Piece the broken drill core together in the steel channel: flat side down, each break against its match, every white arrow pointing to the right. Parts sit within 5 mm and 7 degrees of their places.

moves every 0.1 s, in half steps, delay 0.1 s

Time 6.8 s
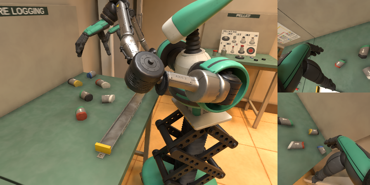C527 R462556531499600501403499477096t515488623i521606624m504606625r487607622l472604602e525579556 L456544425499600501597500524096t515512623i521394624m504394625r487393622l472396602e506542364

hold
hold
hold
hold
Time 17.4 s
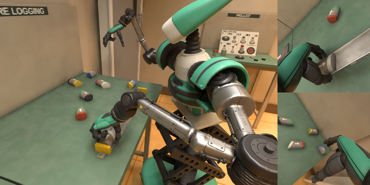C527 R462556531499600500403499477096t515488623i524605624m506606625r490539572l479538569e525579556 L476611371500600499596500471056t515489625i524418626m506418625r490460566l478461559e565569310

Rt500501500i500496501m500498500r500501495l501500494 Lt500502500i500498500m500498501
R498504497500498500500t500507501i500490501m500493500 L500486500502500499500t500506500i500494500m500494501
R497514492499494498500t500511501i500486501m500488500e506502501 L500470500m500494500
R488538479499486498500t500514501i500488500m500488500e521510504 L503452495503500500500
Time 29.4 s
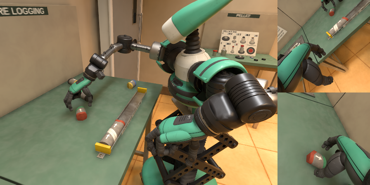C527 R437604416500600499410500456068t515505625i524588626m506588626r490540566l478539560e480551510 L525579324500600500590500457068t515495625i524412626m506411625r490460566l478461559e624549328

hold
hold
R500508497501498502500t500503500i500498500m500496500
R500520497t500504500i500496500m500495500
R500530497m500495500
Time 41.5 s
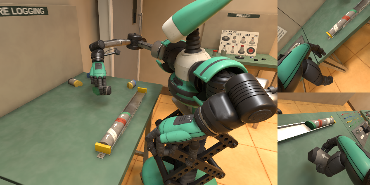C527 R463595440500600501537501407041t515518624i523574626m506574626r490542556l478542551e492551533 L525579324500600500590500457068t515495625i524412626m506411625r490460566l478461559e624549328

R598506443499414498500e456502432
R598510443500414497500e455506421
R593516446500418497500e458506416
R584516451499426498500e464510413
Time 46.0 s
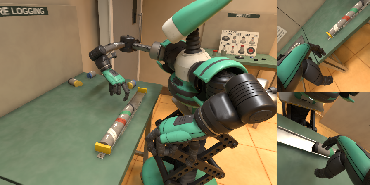C527 R474597437500600500581500441068t514506624i524588626m507588625r490540566l478539559e487552526 L525579324500600500590500457068t515495625i524412626m506411625r490460566l478461559e624549328

R401500587501558502500
R401498587501558502500
R403500587501558502500
R401498587501558502500
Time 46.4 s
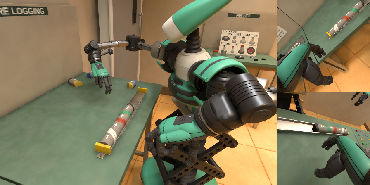C527 R454597456500600500549500413068t514506624i524588626m507588625r490540566l478539559e495554537 L525579324500600500590500457068t515495625i524412626m506411625r490460566l478461559e624549328

R401500587501558502500
R401500587501560502500e518498519
R402502586501560502500e507494509
R402502586501558502500e502496503
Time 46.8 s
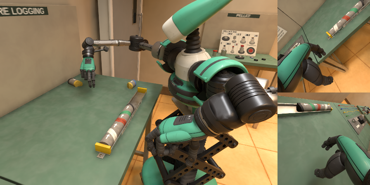C527 R433597474500600500508500400068t514506624i524588626m507588625r490540566l478539559e498554541 L525579324500600500590500457068t515495625i524412626m506411625r490460566l478461559e624549328

R402506586501558502500e498496497
R401514587501558502500
R402520583501556502500
R409526578501554502500
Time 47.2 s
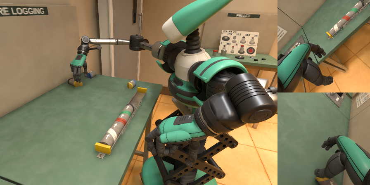C527 R413599492501600500467500406068t514506624i524588626m507588625r490540566l478539559e496554539 L525579324500600500590500457068t515495625i524412626m506411625r490460566l478461559e624549328

R426522561502544503500
R448514541502530503500
R472506520501516502500
R489502506501506502500
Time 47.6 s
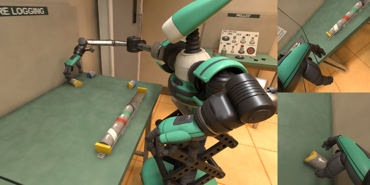C527 R399603504500600500442500419068t514506624i524588626m507588625r490540566l478539559e493556535 L525579324500600500590500457068t515495625i524412626m506411625r490460566l478461559e624549328

hold
hold
hold
hold
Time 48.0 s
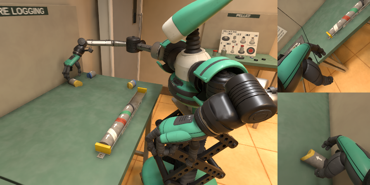C527 R399603504500600500441500419068t514506624i524588626m507588625r490540566l478539559e493556535 L525579324500600500590500457068t515495625i524412626m506411625r490460566l478461559e624549328

hold
R500500497
hold
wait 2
R501508502t501504500i500497500m500497500
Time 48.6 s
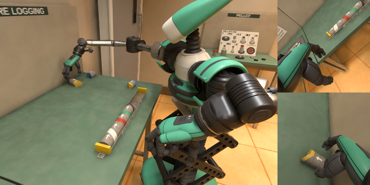C527 R398603504500600500441500419068t514506624i524588626m507588625r490540566l478539559e493556535 L525579324500600500590500457068t515495625i524412626m506411625r490460566l478461559e624549328

R503520500t501506500i500495500m500495500
R503530500
R503534500t500505500i500495500m500495500
R501530502t500504500i500495500m500495500
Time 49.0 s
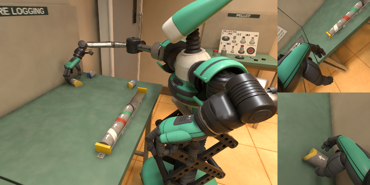C527 R399609504500600500441500419057t515511624i524583626m506583625r490540566l478539559e493558536 L525579324500600500590500457068t515495625i524412626m506411625r490460566l478461559e624549328

R500524500t500504500i500495500m500495500
R499514498t500504500i500495500m500495500
Rt500504500i500495500m500495500
Rt500504500i500495500m500495500
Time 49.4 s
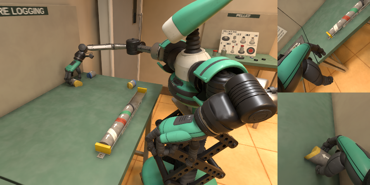C527 R399613504500600500441500419046t515516624i524577626m506577625r490540566l478539559e493559535 L525579324500600500590500457068t515495625i524412626m506411625r490460566l478461559e624549328

R501500502t500504500i500499500m500499500
R501500502i499497499m500498499
Rt501515498i499492499m500493498r500500498l501501498
Rt502525494i499486497m499487496r500500497
Rt502528493i499485497m499486496l501501497
Rt502528493i498484497m499485496r500500497
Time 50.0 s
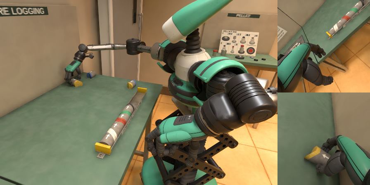C527 R399612504500600500441500419041t515519624i524575625m506575625r490540563l479540556e493559535 L525579324500600500590500457068t515495625i524412626m506411625r490460566l478461559e624549328

Rr500500497l500500498
R500490500t502528492l500500498
R500472500r500500497l500500498e497484500
R500446500497500500500e500476500
R500424500r500501497l500501498e502472499
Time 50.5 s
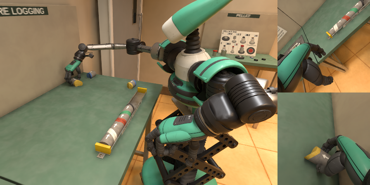C527 R399609504500600500441500419041t515519624i523575626m506575625r490540560l479540554e493557536 L525579324500600500590500456068t515495625i524412626m506411625r490460566l478461559e624549328

R508420497500496500500e503474500
R518436488500488500500e505480503
R542460472500476500500r500501498l500501498e515486516
R572482455500460500500
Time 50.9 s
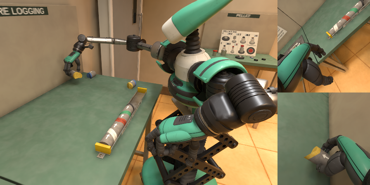C527 R401596502500600499446500416041t515519624i523575626m506575625r490541558l478541553e495552537 L525579324500600500590500457068t515495625i524412626m506411625r490460566l478461559e624549328

R596494441500448500500
R610496433499440498500r499502499
R616496428499436498500
R616498428499436498500
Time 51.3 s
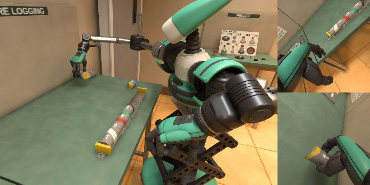C527 R421594490500600500481500402041t515519624i523575626m506575625r490543556l478542551e501554544 L525579324500600500590500457068t515495625i524412626m506411625r490460566l478461559e624549328

R615498426499436498500e510502510
R616498428499436498500e508498507
R618496426499436498500e499494498
R618498426498436497500
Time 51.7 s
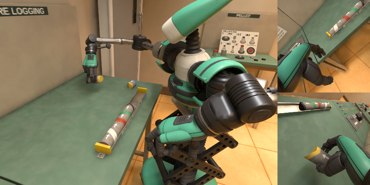C527 R445595475499600500526501403041t515519624i523575626m506575625r489543556l478542551e503554545 L525579324500600500590500457068t515495625i524412626m506411625r490460566l478461559e624549328

R617496425498434497500
R616500428499434498500
R616504428499436498500
R618508426499436498500e462492459
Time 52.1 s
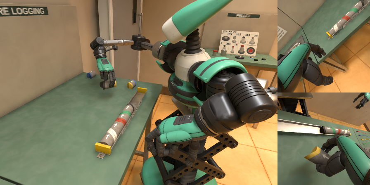C527 R472595458499600500570501429041t515519624i523575626m506575625r489543556l478542551e499554541 L525579324500600500590500457068t515495625i524412626m506411625r490460566l478461559e624549328

R615512429499438498500e457490450
R609516431499440498500e453494441
R589514445499450498500e458502444
R561510461500466497500e469500455
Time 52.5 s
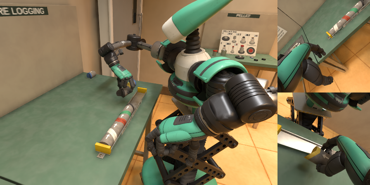C527 R492598446499600500592500461041t515519624i523575626m506575625r489543556l478542551e490553530 L525579324500600500590500457068t515495625i524412626m506411625r490460566l478461559e624550328

R535502480499482498500
R517502492
hold
hold
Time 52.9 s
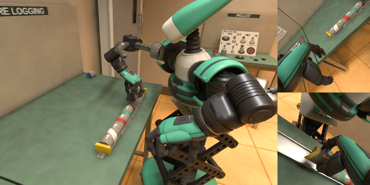C527 R498599442500600500596500472041t515519624i523575626m506575625r489543556l478542551e487552527 L525579324500600500590500457068t515495625i524412626m506411625r490460566l478461559e624549328

hold
R497506500500498500500
R497514500
R498522501
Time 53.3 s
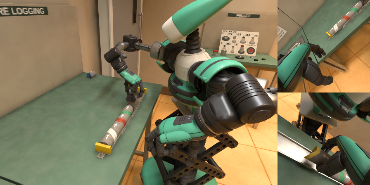C527 R498601442500600500596500472041t515519624i523575626m506575625r489543556l478542551e487553527 L525579324500600500590500457068t515495625i524412626m506411625r490460566l478461559e624549328

R500526500
R501530502t501528492i499485497
R500530500
R501524502
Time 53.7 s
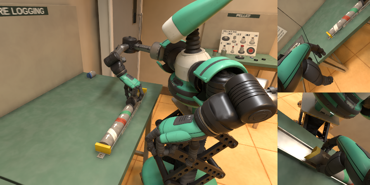C527 R497606442500600499596500472041t515519624i523575626m506575625r489543556l478542551e487556527 L525579324500600500590500457068t515495625i524412626m506411625r490460566l478461559e624549328

R502516499
R500508497
R499504496
R499502496
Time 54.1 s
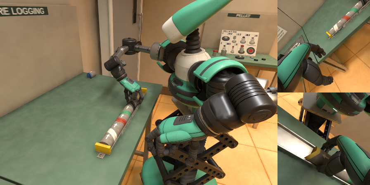C527 R497610442500600500596500472041t514519624i523575626m506575625r489543556l478542551e487557526 L525579324500600500590500457068t515495625i524412626m506411625r490460566l478461559e624549328

R499500496
hold
hold
hold
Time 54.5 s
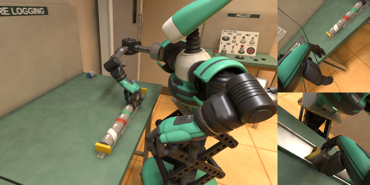C527 R497610441500600499596500472041t514519624i524575626m506575625r489543556l478542551e486557526 L525579324500600500590500457068t515495625i524412626m506411625r490460566l478461559e624549328

R502502499t501515497i500492498m500493498
Rt501500500i500499500m500499500
Rt500499500i500501500m500501500
R500502500t500499500i500503500m500502500
Rt499499500i500504500m500504500
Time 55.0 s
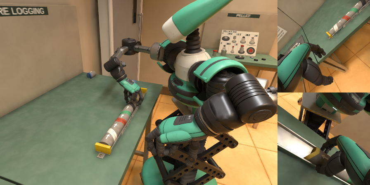C527 R497610441500600499596500472044t515516624i524576625m506575625r489543556l478542551e486557526 L525579324500600500590500457068t515495625i524412626m506411625r490460566l478461559e624549328

Rt500498500i500504500m500504500
Rt500493500i500506500m500510501r500498504l500499503
Rt500495500m500511501r500499503
R500490500t500497500i500502500r500498507l501498506e500488500
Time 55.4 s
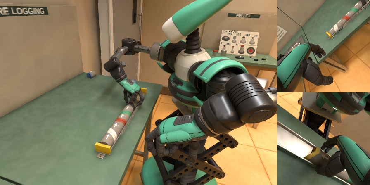C527 R497611441500600499596500472056t515511624i524582625m506584626r490542558l478541553e486558526 L525579324500600500590500457068t515495625i524412626m506411625r490460566l478461559e624549328

R500454500t500495500i500506500m500506500l501499503e501474502
R500414500t500495500i500506500m500503500r500500504l500500503e502466499
R500382500501500502500m500501500r500500502l500500502e503456498
R500380500r500500502e502456493
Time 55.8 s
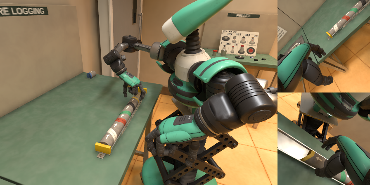C527 R497595441500600499596500472067t515506625i524588625m506589626r490541563l478540557e487551526 L525579324500600500590500457068t515495625i524412626m506411625r490460566l478461559e624550328

R502418499e501468492
R502462499r500500502l501500501
Rr500499501
hold
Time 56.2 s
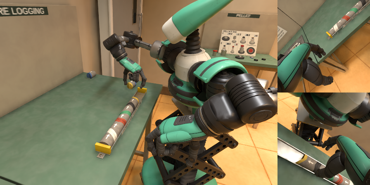C527 R498584441499600500596501472067t515506624i524588625m506588626r490541566l479540559e487547525 L525579324500600500590500457068t515495625i524412626m506411625r490460566l478461559e624549328

R500500500l500499501
hold
B498499500
B491496500
B479491500
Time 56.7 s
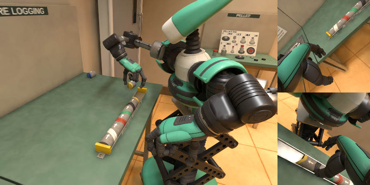C527 R498584441500600500596500472067t515506624i524588625m506588626r490540566l478539560e488547525 L525579324501600500590500457068t515495625i524412626m506411625r490460566l478461559e625549329

B466485500
B455481500
R508496507 B447478499
B443476499
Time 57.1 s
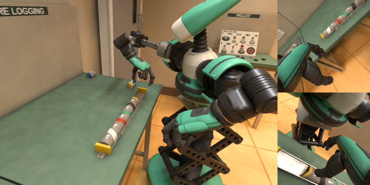C527 R514584453499600500596501472067t515506624i524588625m506588626r490540566l478539560e503547537 L541579336500600500590500456068t515495625i524412626m506411625r490460566l478461559e640549340

B443475500
B446477500
B453480499
B463484499
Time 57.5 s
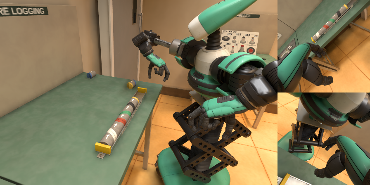C527 R534584468499600500596501472067t515506624i524588625m506588626r490540566l478539560e523547551 L561578351500600500590500456068t515495625i524412626m506411625r490460566l478461559e660549354

B476490500
B489496500
hold
hold
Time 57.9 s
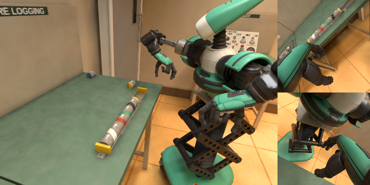C527 R539584471499600500596501472067t515506624i524588625m506588626r490540566l478539560e529547555 L566579354500600500590500456068t515495625i524412626m506411625r490460566l478461559e665549358

hold
hold
hold
hold
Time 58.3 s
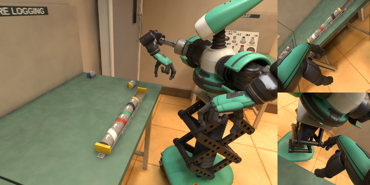C527 R539584472499600500596501472067t515506624i524588625m506588626r490540566l478539560e529547555 L566579354500600500590500456068t515495625i524412626m506411625r490460566l478461559e665549358

hold
hold
hold
hold
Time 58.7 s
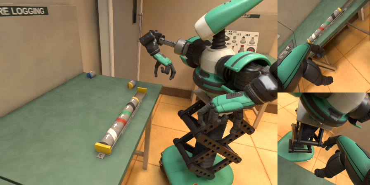C527 R539584471499600500596501472067t515506624i524588625m506588626r490540566l478539560e529547555 L566579354500600500590500456068t515495625i524412626m506411625r490460566l478461559e665549358

R495500504
R486500511500502500500
R467500526499504498500
R446498541500506500500
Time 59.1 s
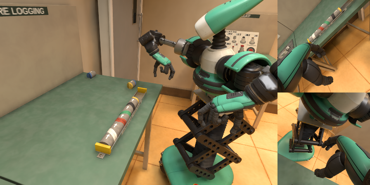C527 R534584475500600499595500470067t515506624i524588625m506588626r490540566l478539560e529548557 L566579354500600500590500456068t515495625i524412626m506411625r490460566l478461559e665549358

R428500555500508500500
R417502563500508500500e518506529
R414508566500508500500e517504525
R413516567501510502500
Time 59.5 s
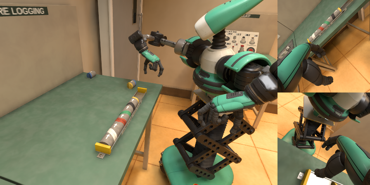C527 R519585486500600499594500465067t515506624i524588625m506588626r490540566l478539560e533549563 L566579354500600500590500456068t515495625i524412626m506411625r490460566l478461559e665549358

R413538567503510500500
R414558566503508500500
R417570563501508502500
R425570557501508502500
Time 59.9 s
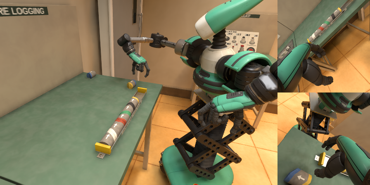C527 R502595500500600500591499459067t515506624i524588625m506588626r490540566l478539560e534554565 L566579354500600500590500456068t515495625i524412626m506411625r490460566l478461559e665549358

R445554544501506502500
R466534527e498502497
R483516514
hold
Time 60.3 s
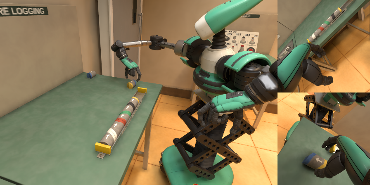C527 R493603506500600500590500456067t515506624i524588625m506588626r490540566l478539560e533556564 L566579354500600500590500456068t515495625i524412626m506411625r490460566l478461559e665549358

hold
hold
R499510498t500504500i500495500m500495500
R499520498
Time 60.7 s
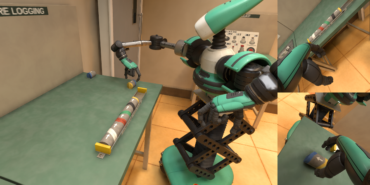C527 R493604506500600500590500457066t515506624i524587625m506588626r490540566l478539560e533556564 L566579354500600500590500456068t515495625i524412626m506411625r490460566l478461559e665549358

R497532500t500504500i500495500m500495500
R498536501t500504500i500495500m500495500
R500532500t500504500i500495500m500495500
R501524502t500504500i500495500m500495500
